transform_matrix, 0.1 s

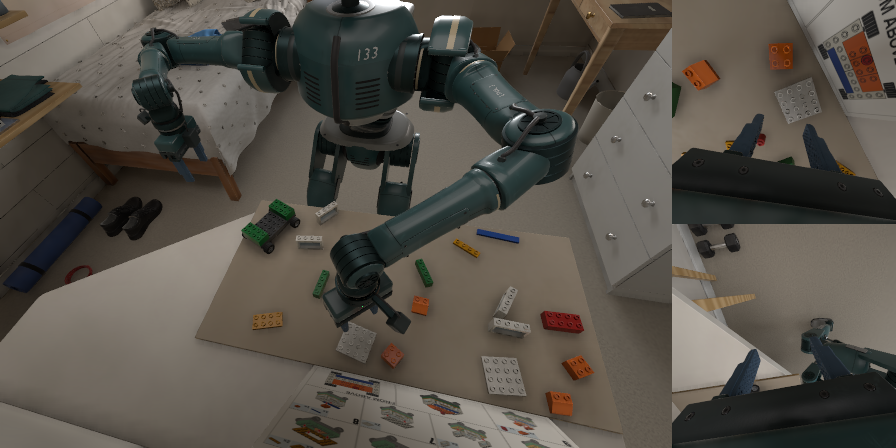R 292 -360 130, 0 0 -100, -99 -14 0, 70. L 536 156 75, 0 0 -100, 75 -66 0, 56. Base. Camera 744 225 653, -56 -25 -79, -32 95 -7
right matrix: 0.145 -0.989 0.000 0.292 -0.989 -0.145 -0.004 -0.360 0.004 0.001 -1.000 0.130; gripper: 0.070
left matrix: 0.660 0.752 -0.002 0.536 0.752 -0.660 -0.005 0.156 -0.005 0.002 -1.000 0.075; gripper: 0.056
base: 0.000 0.000 0.000

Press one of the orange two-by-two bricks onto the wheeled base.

right matrix: 0.145 -0.989 0.000 0.292 -0.989 -0.145 -0.004 -0.360 0.004 0.001 -1.000 0.131
left matrix: 0.544 0.839 0.001 0.553 0.839 -0.544 0.003 0.194 0.003 -0.001 -1.000 0.071
